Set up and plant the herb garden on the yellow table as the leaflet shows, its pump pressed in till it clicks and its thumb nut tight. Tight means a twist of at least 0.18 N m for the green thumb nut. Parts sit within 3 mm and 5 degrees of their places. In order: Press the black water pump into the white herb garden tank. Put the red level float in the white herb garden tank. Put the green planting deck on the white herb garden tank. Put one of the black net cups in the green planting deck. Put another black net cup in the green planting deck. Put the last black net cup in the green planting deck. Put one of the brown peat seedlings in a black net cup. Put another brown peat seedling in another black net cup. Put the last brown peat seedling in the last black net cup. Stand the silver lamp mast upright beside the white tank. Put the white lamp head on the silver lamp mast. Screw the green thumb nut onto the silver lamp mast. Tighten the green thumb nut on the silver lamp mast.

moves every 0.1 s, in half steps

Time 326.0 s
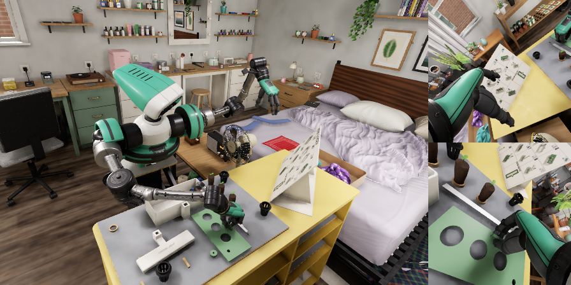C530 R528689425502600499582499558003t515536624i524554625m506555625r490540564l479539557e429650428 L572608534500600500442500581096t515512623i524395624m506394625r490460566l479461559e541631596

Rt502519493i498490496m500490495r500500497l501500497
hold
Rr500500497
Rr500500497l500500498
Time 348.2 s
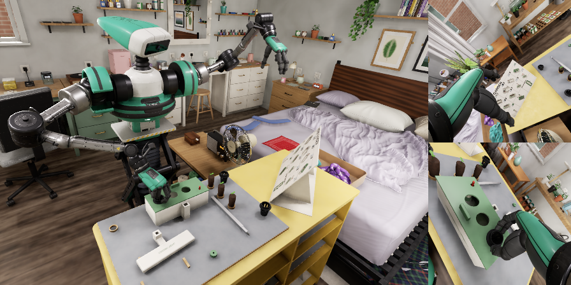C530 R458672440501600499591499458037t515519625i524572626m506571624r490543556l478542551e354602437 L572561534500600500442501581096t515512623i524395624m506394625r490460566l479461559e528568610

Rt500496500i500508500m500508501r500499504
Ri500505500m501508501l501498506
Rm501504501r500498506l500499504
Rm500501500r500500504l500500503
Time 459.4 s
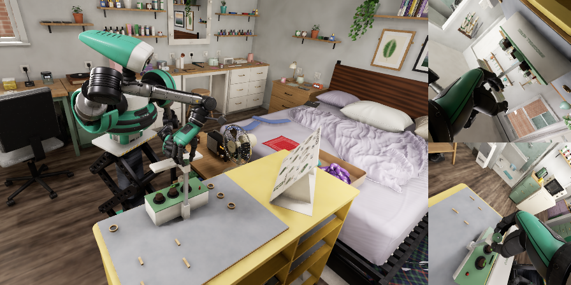C530 R485627442502600502430503429024t516525625i524564626m506566626r490543556l478542551e423563440 L476651487585501448552500585030t515476624i523430625m506430626r490460566l479461560e444670614

R498500504500430498500t500495500i500509500r500498506l501498505
R498498502500412498500r500499505l500499504
R498500502500400498500r500499503l501498504e432492466
R496500502500394498500t499500499i500501499r500498504l501498503
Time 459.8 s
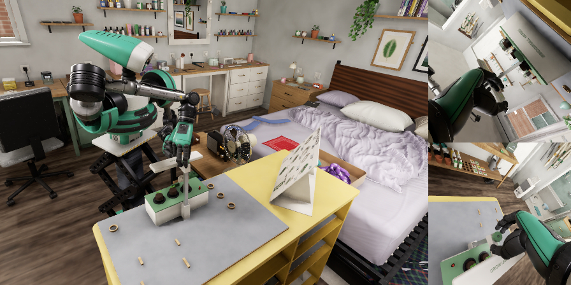C530 R485627442502600502491502400036t516521625i524572626m506572626r490541561l479540556e412560434 L476651487585501448552500585030t515476624i523430625m506430626r490460566l479461560e444670614

R496500502500392498500i500500499l501498503e414532442
R496500500500394498500l500500502
R498500498500394498500r500500502
R498500498502392498500l500501501
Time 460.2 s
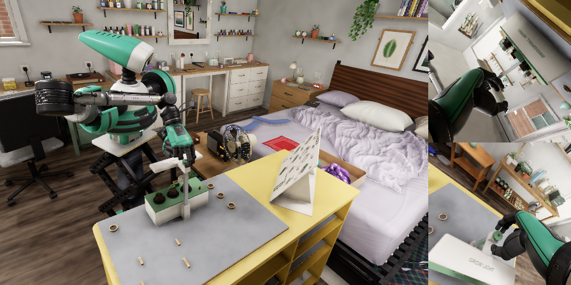C530 R484627442501600502566500425036t515521624i524572625m506572626r490539565l479539558e393568422 L476651487585501448552500585030t515476624i523430625m506430626r490460566l479461560e444670614

R498500498502394498500r500501501l500500501e414564464
R498502496502398498500r500501501l500500501
R500500496502400498500
R500500496502404498500
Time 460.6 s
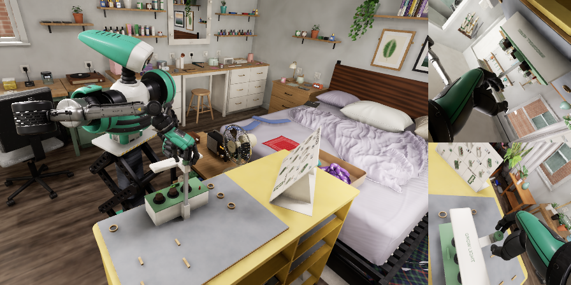C530 R484626441501600501600499492036t515521624i524572625m506572626r490540566l478539559e378581416 L476651487585501448552500585030t515476624i523430625m506430626r490460566l479461560e444670614

R502500496502406496500
R502500494504404498500e516542488
R502500494504402500500
R504502496502398500500
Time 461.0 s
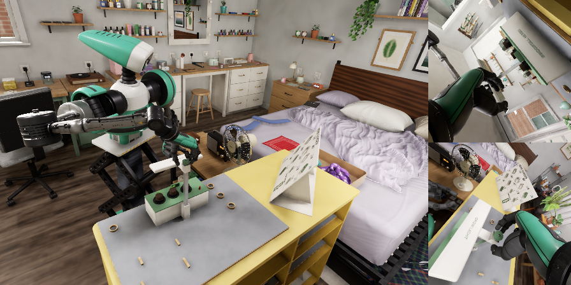C530 R484626440502600501580498560036t515521624i524572625m506572626r490540566l478539559e381589414 L476651487585501448552500585030t515476624i523430625m506430626r490460566l479461560e444670614

R504500498502394498500
R504500500502392500500e590502508
R504500502502392500500
R504498504502400500500t500504500i500496500m501495500e598496522
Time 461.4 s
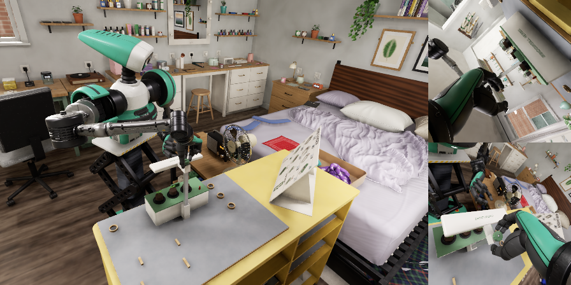C530 R485627440503600501513498599036t515521624i524572625m506572626r490540566l478539559e400590416 L476651487585501448552500585030t515476624i523430625m506430626r490460566l479461560e443669614

R502502506502416502500
R500500504500434502500i500496500m500495499
R500500502500450502500t500503500i500496500m500494499e546494520
R500498502500468502500t500503500i500496500m500495500
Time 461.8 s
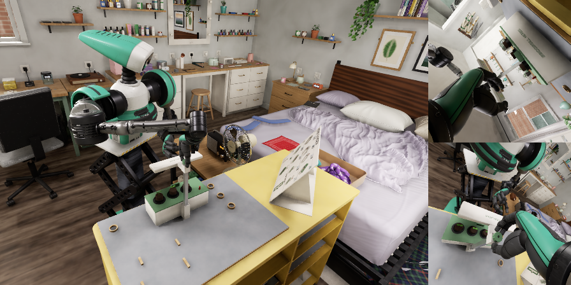C530 R485627441502600502468498595025t515525624i524567625m506565625r490540566l478539559e413589421 L476652487585501448552500585030t515476624i523430625m506430626r490460566l479461560e444670614

Rt500503500i500496500
R500498500500500500500t500503500i500496500m500496500
R498500500500504500500t500503500i500495500m500495500
R498500500500510500500t500499500i499500500m500495500
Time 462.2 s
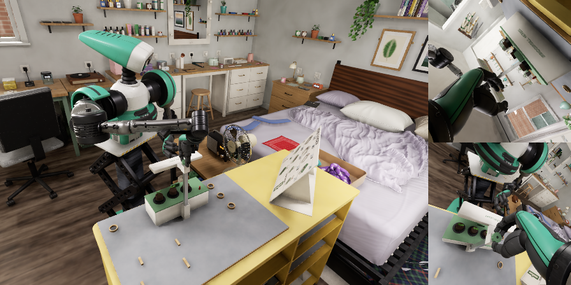C530 R485627441502600502467499594020t515527624i524563626m507560626r490540566l478539559e415589421 L476651487585501448552500585030t515476624i523430625m506430626r490460566l479461560e444670614

R500500498500524500500t500502500i500499500m500499500
R500500496500542500500t501508498i499497499m499498498r500500499l501500499
R500500496500562502500t501512498i499495499m499497498r500500497l501500497
R498500496500578502500t502511497i499494498m500496498e428500478
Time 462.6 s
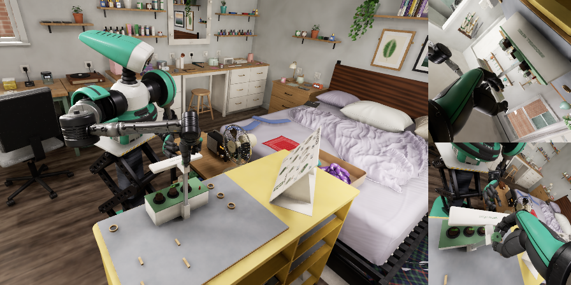C530 R485627440501600502503498600017t514529624i523563626m506560625r490540564l479539558e408590418 L476651487585501448552500585030t515476624i523430625m506430626r490460566l479461560e444670614

R496500496500594500500t502511497m500495498r500500497
R496500498500606500500t503512497i499492498r500500497l501500497e400498482
R496500500502608500500i499493498
R496500500502606500500r500500497
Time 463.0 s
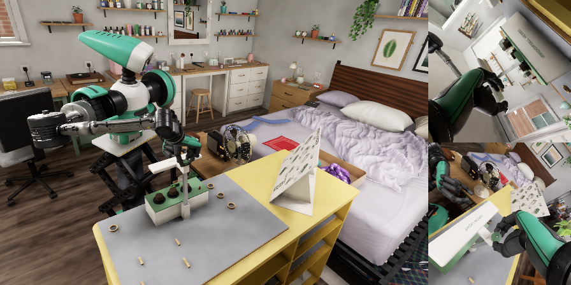C530 R484627439501600502572498569016t514530624i524563625m506560625r490540561l480539554e388589414 L476651487585501448552500585030t515476624i523430625m506430626r490460566l479461560e444670614

R496500500500604502500m500495498r500500497l500500498e430490502
R496500502500600502500
R498500506500598500500
R498500506500600500500r499501498l500501499
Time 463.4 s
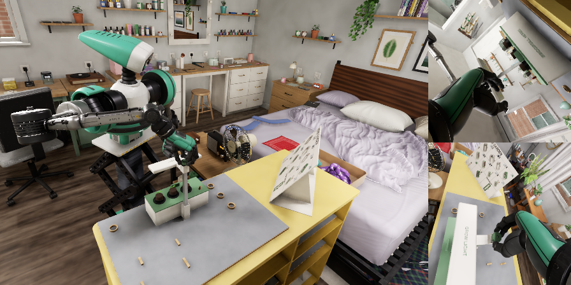C530 R484627439502600502600498502016t514530624i524563625m506560625r491540558l479539553e378587415 L476651487585501448552500585030t515476624i523430625m506430626r490460566l479461560e444670614

R498500506500600502500
R500498506498602502500e542452512
R502498506498606502500t504512497r500501499l500501499
R502498506498608502500
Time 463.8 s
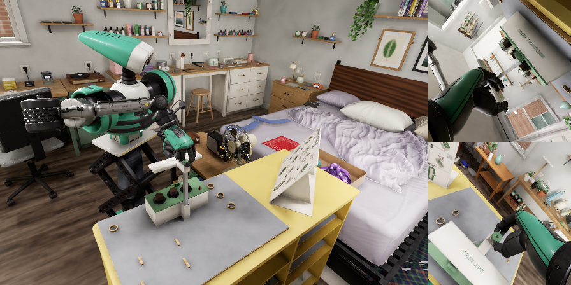C530 R484627440502600503573500432016t514530624i524563625m506560625r490541557l479541552e385579417 L476651487585501448552500585030t515476624i523430625m506430626r490460566l479461560e444670614

R502498504498608504500e596442534
R502498504498608504500r500501499l500501499
R500498504498610504500e600460548
R502498502498610504500
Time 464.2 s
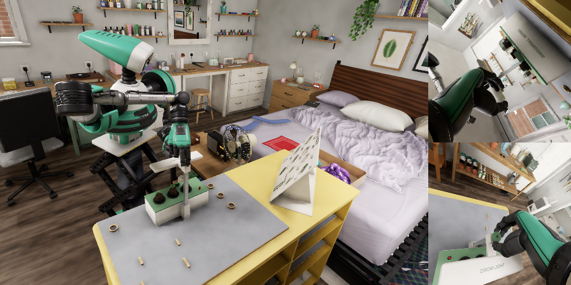C530 R484627441503600503512503401016t515530624i524563625m507560625r490542556l478542551e405569425 L476651487585501448552500585030t515476624i523430625m506430626r490460566l479461560e444670614

R504498502498608504500e584474554
R504500502498606504500e574472560
R502498500498594504500e558478552
R500498498500576502500
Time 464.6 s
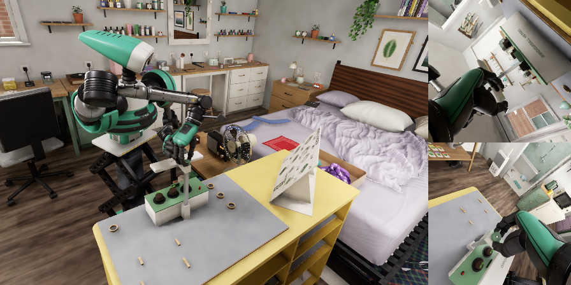C530 R485627441502600502434503425016t515530624i524563625m507560625r490542556l478542551e420564436 L476651487585501448552500585030t515476624i523430625m506430626r490460566l479461560e444670614

R500498498500558502500e526496524
R498500498500542502500t504510497m499496498r500501500e518490524
R500498500500522500500t503507498i499494498m499497499
hold
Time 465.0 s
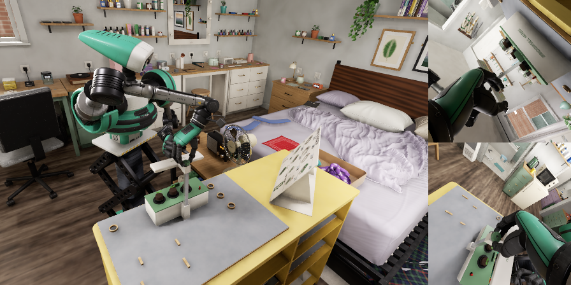C530 R485627441502600502417503444017t515529624i524563625m506559625r490543556l478542550e424563440 L476651487585501448552500585030t515476624i523430625m506430626r490460566l479461560e444670614

Rt503508498
Ri499495499
Rt502507498i499496499m500498499
Rt501503500i500498500m500499500
R500498500500498500500t500499500i500500499m500501500
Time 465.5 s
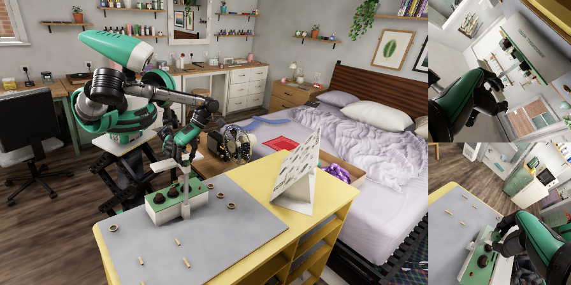C530 R485627441502600502417503444017t515529624i524563625m506559625r490543556l478542550e424563440 L476651487585501448552500585030t515476624i523430625m506430626r490460566l479461560e444670614

Rt500499500i500501500
R500500500500496500500t500498500i500502500m500502500
R500500502500484500500t500498500i500503500m500503500
R500498502500470500500t500495500i500505500m500507500r500500501l500500501
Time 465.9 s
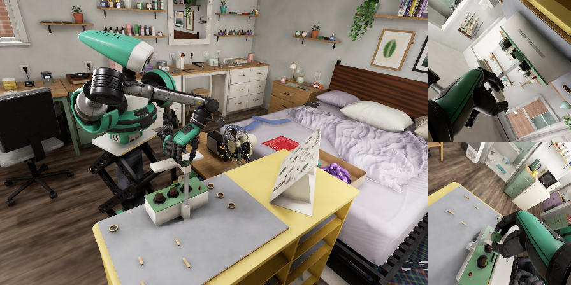C530 R485627441502600502421502439021t515527624i524565625m506561625r490543556l478542550e424563440 L476651487585501448552500585030t515476624i523430625m506430626r490460566l479461560e444670614

R498498504500452500500t500494500i500507500m500510500r500500503l500499503
R498500504500436498500t500496500m500509500r500499504l501497504e464482490
R498500504500418498500r500498507l500499504
R496500502500406500500m501502500l500499502
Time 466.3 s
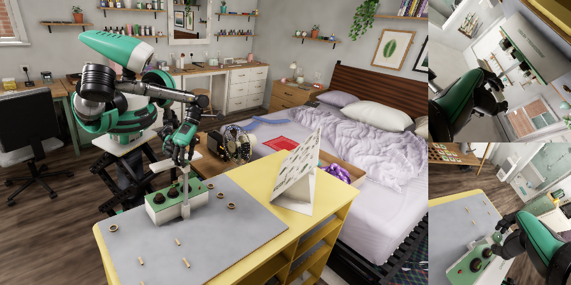C530 R485627442502600502457502410035t515522624i524572625m506572625r490542560l478540554e417560437 L476652487585501448552500585030t515476624i523430625m506430626r490460566l479461560e444670614

R496500502500402498500r499500503l500500502e428496462
R496500500502400498500r500500502e420516452
R498498500502400498500r500500502l501500502e416542440
R498500498500400498500
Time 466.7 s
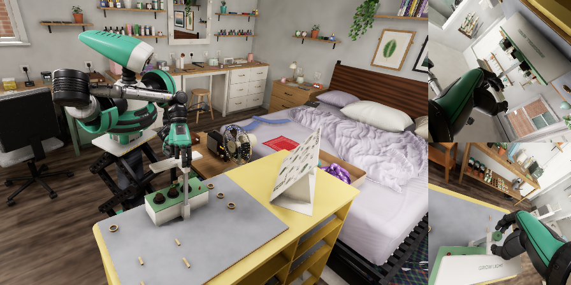C530 R484627442501600502531502405035t515521624i524572625m507572625r490541565l478539556e400564427 L476651487585501448552500585030t515476624i523430625m506430626r490460566l479461560e444670614

R498500498500400498500l500500502
R498502498502400498500r500499501l500500502e414556464
R498502498502400498500
R498500498502400498500
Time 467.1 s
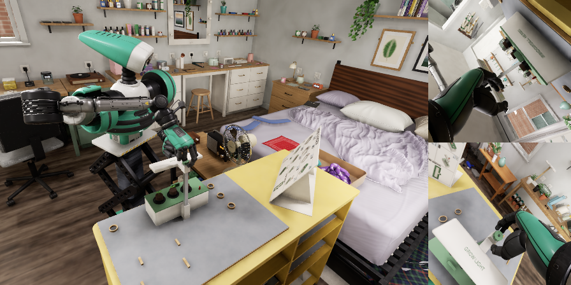C530 R484627441501600502583500444035t515521624i524572625m507572625r490540566l478539559e383576418 L476652487585501448552500585030t515476624i523430625m506430626r490460566l479461560e444670614

R500500496502402498500
R502500494502404498500
R502500494502406498500
R502500496504406498500
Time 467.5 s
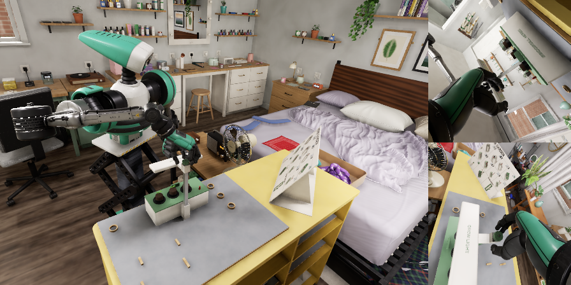C530 R484627440501600500599499514035t515521624i524572625m507572625r490540566l478540559e378585415 L476651487585501448552500585030t515476624i523430625m506430626r490460566l479461560e444670614

R502500498504402498500
R502500498502400498500
R504500498502400500500
R504500500502400500500e588500508
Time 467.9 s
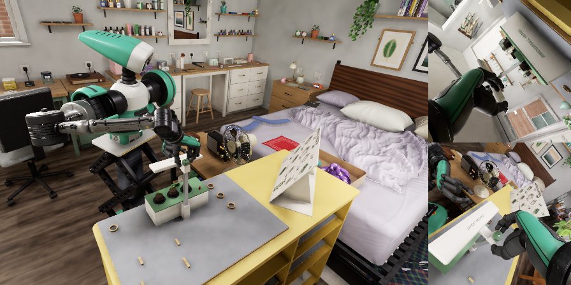C530 R484627439502600501557498582035t515521624i524572625m507572625r490540566l478540559e389588415 L476651487585501448552500585030t515476624i523430625m506430626r490460566l479461560e444670614

R504500502502398500500
R504500504502398500500t500501500i500499500m500499500e598496524
R502500504502410502500t500505500i500495500m500495500
R500500504500428502500
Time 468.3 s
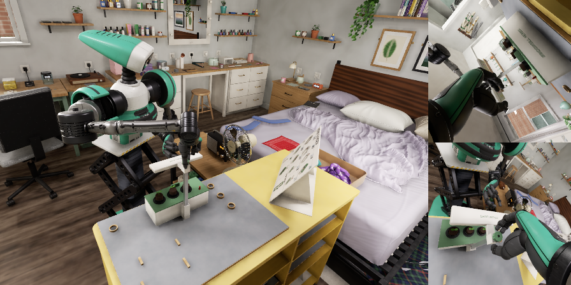C530 R485627440503600502488498599033t515523624i524571625m507571625r490540566l478540559e408587419 L476651487585501448552500585030t515476624i523430625m506430626r490460566l479461560e444670614

R500500504500444502500t500505500i500495500m500495500
R500500502500458502500t500504500i500495500m500495500
R500500502500476500500t500504500i500495500m500495500
Rt500504500i500495500m500495500
